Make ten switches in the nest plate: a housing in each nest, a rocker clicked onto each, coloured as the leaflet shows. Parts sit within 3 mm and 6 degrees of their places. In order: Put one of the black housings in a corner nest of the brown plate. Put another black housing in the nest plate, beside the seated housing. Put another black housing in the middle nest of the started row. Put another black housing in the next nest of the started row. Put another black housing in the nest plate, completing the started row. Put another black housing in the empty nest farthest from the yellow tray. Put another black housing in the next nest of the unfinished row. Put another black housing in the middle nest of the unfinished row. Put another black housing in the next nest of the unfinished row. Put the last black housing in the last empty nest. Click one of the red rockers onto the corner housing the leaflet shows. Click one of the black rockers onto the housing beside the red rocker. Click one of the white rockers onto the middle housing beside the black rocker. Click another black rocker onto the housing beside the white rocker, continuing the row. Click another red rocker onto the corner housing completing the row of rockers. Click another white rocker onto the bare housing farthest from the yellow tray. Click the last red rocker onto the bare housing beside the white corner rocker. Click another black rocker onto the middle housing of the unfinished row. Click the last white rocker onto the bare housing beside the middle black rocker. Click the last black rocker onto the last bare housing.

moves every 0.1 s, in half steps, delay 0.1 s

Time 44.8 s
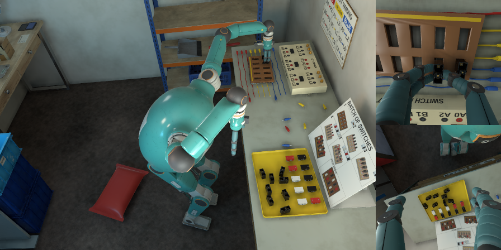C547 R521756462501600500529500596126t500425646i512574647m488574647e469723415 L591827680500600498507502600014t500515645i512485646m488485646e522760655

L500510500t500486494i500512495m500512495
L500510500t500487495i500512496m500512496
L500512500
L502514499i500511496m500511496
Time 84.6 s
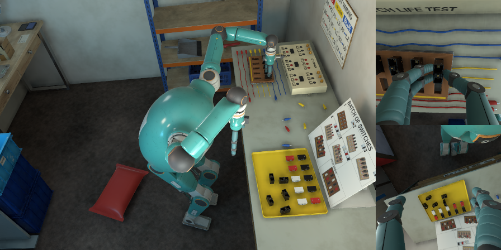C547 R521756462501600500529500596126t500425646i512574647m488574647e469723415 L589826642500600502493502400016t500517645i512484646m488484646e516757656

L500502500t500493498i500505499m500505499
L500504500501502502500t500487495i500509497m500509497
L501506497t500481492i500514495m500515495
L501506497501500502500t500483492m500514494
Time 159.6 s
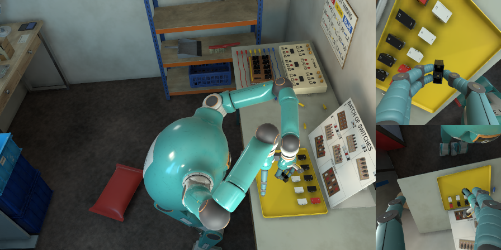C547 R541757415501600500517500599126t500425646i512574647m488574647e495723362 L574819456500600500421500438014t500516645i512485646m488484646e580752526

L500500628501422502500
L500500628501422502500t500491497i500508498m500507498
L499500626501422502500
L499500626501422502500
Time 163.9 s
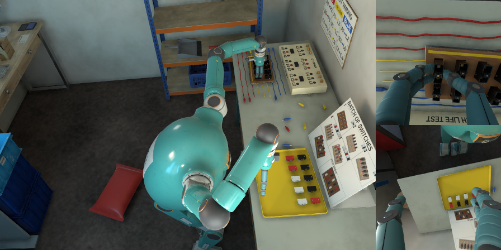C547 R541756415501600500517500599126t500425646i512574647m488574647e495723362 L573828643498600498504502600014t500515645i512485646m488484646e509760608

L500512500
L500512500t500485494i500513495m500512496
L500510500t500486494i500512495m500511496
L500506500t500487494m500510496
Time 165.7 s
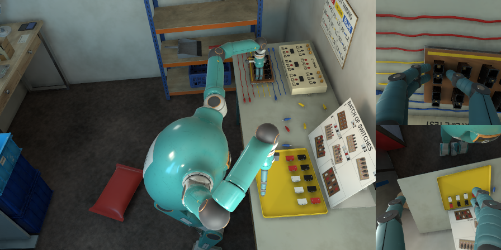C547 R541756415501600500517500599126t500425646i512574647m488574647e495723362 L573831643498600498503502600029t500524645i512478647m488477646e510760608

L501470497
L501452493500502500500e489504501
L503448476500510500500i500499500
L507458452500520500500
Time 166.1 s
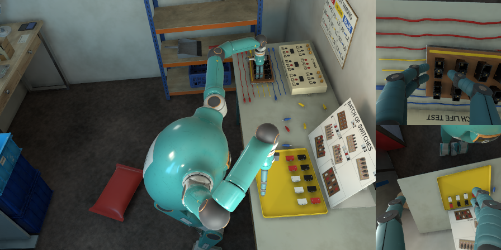C547 R541756415501600500517500599126t500425646i512574647m488574647e495723362 L573825642498600498504502600036t500527645i512475647m488474646e509760608

L512476422500532500500
L516490395500544500500
L518498378497550499500e489504501
L518500374497552499500e498506501
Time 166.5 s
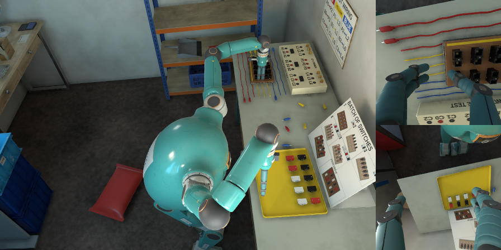C547 R541756415501600500517500599126t500425646i512574647m488574647e495723362 L576819627498600499526501596036t500527645i512474647m488474646e505760608

L518500374497552499500e512504501
L519502371497552499500
L519502371497552499500
L518502374498552501500
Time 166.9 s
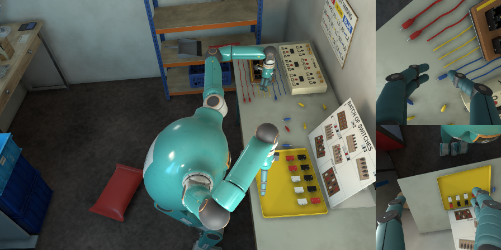C547 R541756415501600500517500599126t500425646i512574647m488574647e495723362 L580819600499600499561501579036t500527645i512474647m488474646e506760608

L518500374497552499500
L518500374497552499500
L520500373497552499500
L519500371499552498500
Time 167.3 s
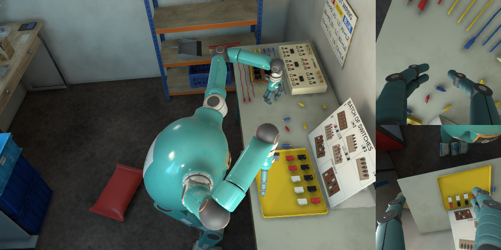C547 R541756415501600500517500599126t500425646i512574647m488574647e495723362 L584819573499600499587501550036t500527645i512474647m488474646e518758607

L518500372499552498500
L518500374497552499500
L518500374498552501500e596484446
L518500374500552500500e595480436
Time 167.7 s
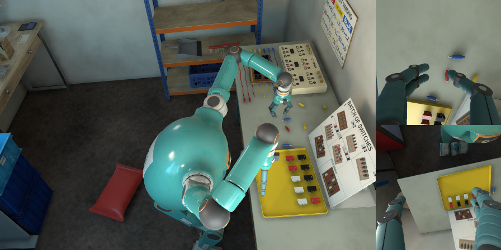C547 R541756415501600500517500599126t500425646i512574647m488574647e495723362 L588819545499600499599501513036t500527645i512474647m488474646e537756599

L518498374499552498500e591480427
L518502372497552499500e588486417
L518500374497550499500
L518500374499552498500
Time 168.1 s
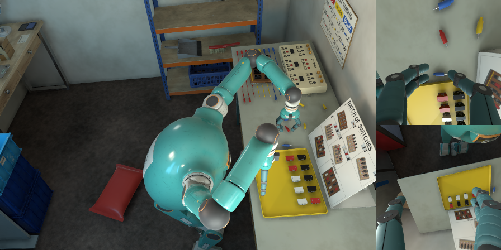C547 R541756415501600500517500599126t500425646i512574647m488574647e495723362 L592819518499600500597501474036t500527645i512474647m488474646e557752583

L518500374499552498500
L518502374497552499500e559500391
L518500374497552499500
L518498374499552498500
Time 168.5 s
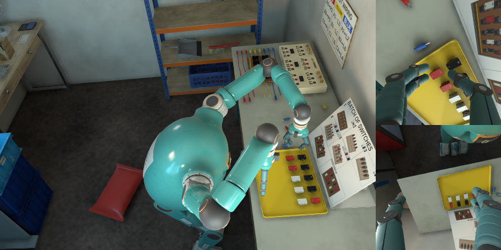C547 R541756415501600500517500599126t500425646i512574647m488574647e495723362 L596819491499600500580501439036t500527645i512474647m488474646e573752561

L517500375499552498500
L517502375499552498500
L519502375499552498500
L518500374499552498500e500516372
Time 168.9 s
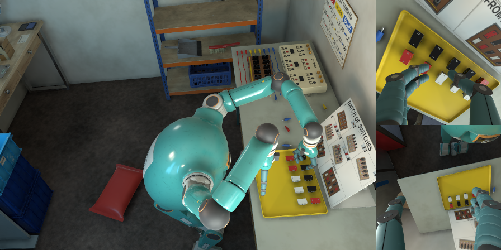C547 R541756415501600500517500599126t500425646i512574647m488574647e495723362 L600819463499600500550501414036t500527645i512474647m488474646e580755535

L518500376499550498500e488518371
L518500381498548496500e478520374
L514508405496540497500e476522396
L511516434499528498500
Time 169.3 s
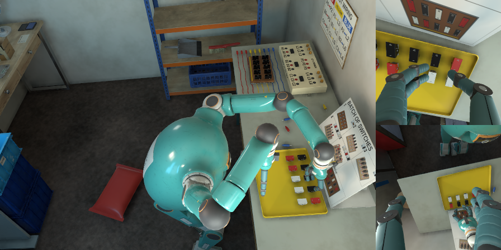C547 R541756415501600500517500599126t500425646i512574647m488574647e495723362 L604819434499600500511501401036t500527645i512474647m488474646e577760501

L508528462499516498500
L505532484
L504530498
L501520502
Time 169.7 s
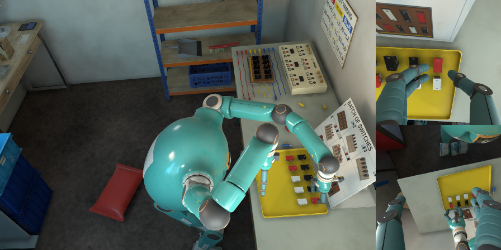C547 R541756415501600500517500599126t500425646i512574647m488574647e495723362 L605824427500600500501500400036t500527645i512474647m488474646e575764495

L500508500
L500502500
hold
hold
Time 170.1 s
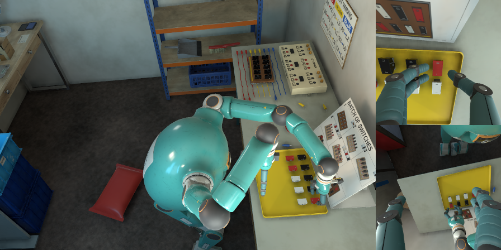C547 R541756415501600500517500599126t500425646i512574647m488574647e495723362 L605827427500600500501500400036t500527645i512474647m488474646e575765495

hold
L500504500500502500500
L500510500
L498518501
L498522501
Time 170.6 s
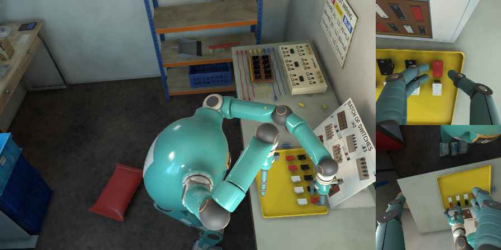C547 R541756415501600500517500599126t500425646i512574647m488574647e495723362 L605829427500600500500500400036t500527645i512474647m488474646e575766495

L501522502
L501518502t500496500i500504500m500503500
L500514500i500505500m500504500
L500510500t500495500i500505500
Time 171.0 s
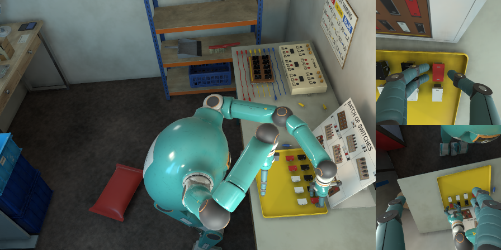C547 R541756415501600500517500599126t500425646i512574647m488574647e495723362 L605832427500600500500500400033t500526645i512475647m488475646e576768496

Lt500496500i500505500m500504500
Lt500496500i500504500m500504500
L500500500t500497500
Lt500500501i500501500m500499500
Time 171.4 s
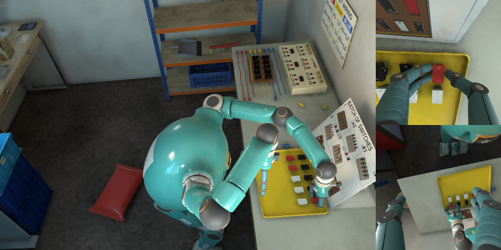C547 R541756415501600500517500599126t500425646i512574647m488574647e495723362 L605833427500600500500500400023t500521645i512481647m488479646e576769496

Lt500491497i500508498m500506499
L500492500t500482493i500514495m500512496
L500482500t500479491i500517494m500516495
L500470500t500484493i500514495m500512496
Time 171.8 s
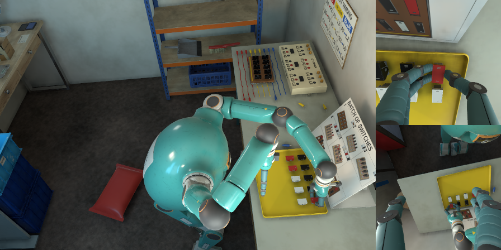C547 R541756415501600500517500599126t500425646i512574647m488574647e495723362 L605832427500600500500500400018t500517645i512483646m488481646e576769496

L500460500t500487495i500512496m500511497
L500454500t500490496i500510497m500508498
L500456500t500491497i500508497m500507498
L500466500t500493497m500506498
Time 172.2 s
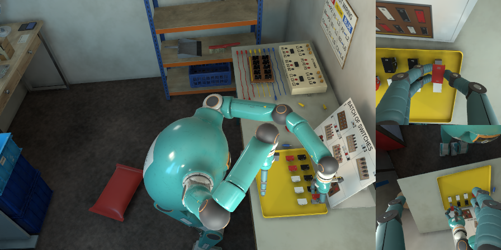C547 R541756415501600500517500599126t500425646i512574647m488574647e495723362 L605824427500600500500500400018t500517645i512483646m488481646e575765496

L500478500t500494498i500507498m500505498
Lt500494498i500506498
Lm500504499
hold
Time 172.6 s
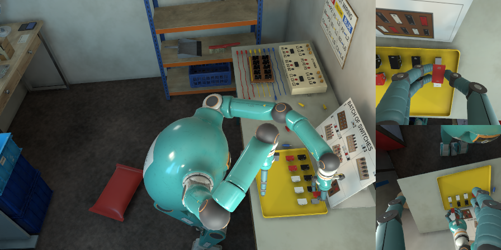C547 R541756415501600500517500599126t500425646i512574647m488574647e495723362 L605820427500600500500500400019t500518645i512483646m488482646e575762495

hold
B500502500
B499506500
B498511500
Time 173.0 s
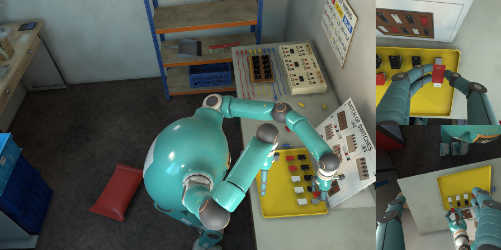C547 R541757415501600500517500599126t500425646i512574647m488574647e495723362 L605820428500600500500500400019t500518645i512483646m488481646e575762496

B498517500
B497523499
B497528499
B496531499
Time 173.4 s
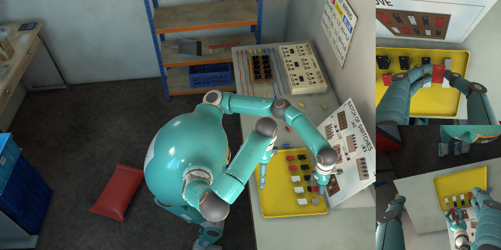C547 R541757423501600500517500598126t500425646i512574647m488574647e495723369 L605820435500600500500500400019t500518645i512483646m488481646e575762502

B496534499
B495536499
B495536500
B496535500
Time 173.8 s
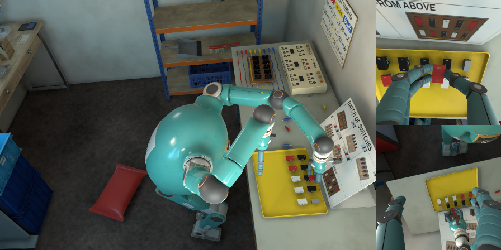C547 R541756438501600500518500598126t500425646i512574647m488574647e495723383 L606820450500600500500500400019t500518645i512483646m488481646e576762516

B496533499
L501500497 B496531499
B496527499
B497522500
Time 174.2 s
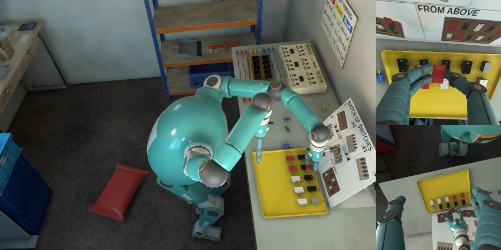C547 R542756453501600500518500598126t500425646i512574647m488574647e496723398 L606820464500600500500500400019t500518645i512483646m488481646e576762531

B498517500
B499511500
B500505500
hold
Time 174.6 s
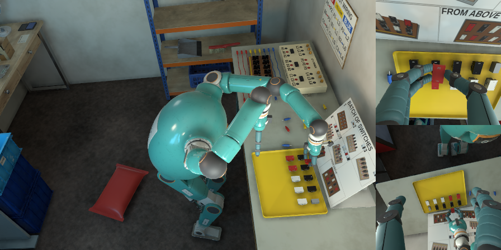C547 R542756460501600500518500598126t500425646i512574647m488574647e496723406 L607820471500600500500500400019t500518645i512483646m488481646e577762539

hold
hold
hold
L500500509
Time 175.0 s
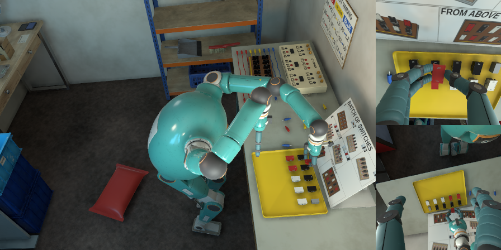C547 R542756459501600500518500598126t500425646i512574647m488574647e496723406 L607820470500600500500500400019t500518645i512483646m488481646e577762539

L498500519t500487495i500512496m500511496
L497498547502500499500t500477489i500519492m500519492
L496498576504500500500t500471485i500524489m500523490
L495500604
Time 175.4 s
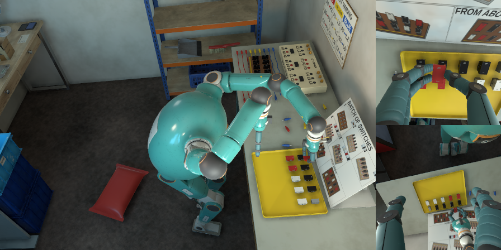C547 R542756459501600500518500598126t500425646i512574647m488574647e496723406 L606820477501600501499501400017t500518645i512484646m488483645e579761545

L491500619505502502500
L492500625505502502500
L493500627507502501500
L493500627507502501500
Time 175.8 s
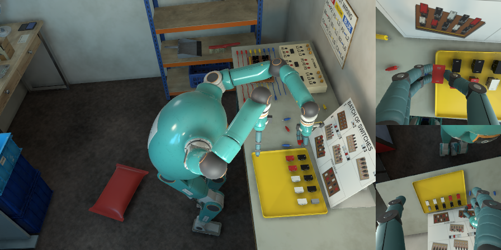C547 R542756459501600500518500598126t500425646i512574647m488574647e496723406 L605820503501600504499504400017t500517645i512484646m488483645e583758569

L491500628507500501500e483486612
L491500628505500502500e475486609
L492498625505502502500
L492500625507502501500
